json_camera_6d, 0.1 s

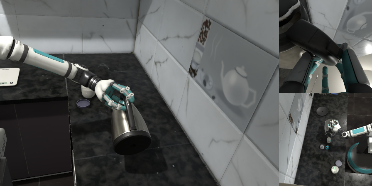R -48 44 959, 84 50 -19, -3 -30 -95, 38, tips 0 -8 141, 26 -13 145, 15 19 152, -30 39 148, -10 -4 147. Camera 854, 12 -83 -55
{"arm": {"position": [-0.048, 0.044, 0.959], "rotation": [0.537, -0.809, 0.241, -0.030, -0.304, -0.952], "gripper": 0.038, "thumb": [0.000, -0.008, 0.141], "index": [0.026, -0.013, 0.145], "middle": [0.015, 0.019, 0.152], "ring": [-0.030, 0.039, 0.148], "little": [-0.010, -0.004, 0.147]}}

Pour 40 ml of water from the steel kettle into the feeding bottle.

{"arm": {"position": [-0.046, 0.050, 0.952], "rotation": [0.543, -0.811, 0.217, -0.026, -0.275, -0.961], "gripper": 0.035, "thumb": [0.000, 0.006, 0.131], "index": [0.026, -0.014, 0.144], "middle": [0.012, 0.017, 0.151], "ring": [-0.031, 0.039, 0.147], "little": [0.002, 0.000, 0.140]}}
